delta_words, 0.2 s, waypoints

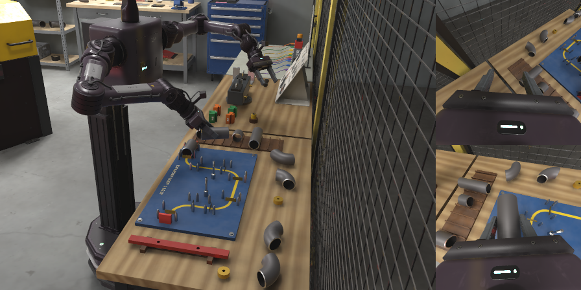R 0 689 1472, 71 69 12, 16 0 -99, 48. L 246 580 1801, 43 65 -63, -82 0 -57, 63. Base. Camera 818, 1 45 89, 100 -2 0

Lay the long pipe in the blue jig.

R left 5 down 1 near 29 cw 9 close 10 L right 0 B500500500
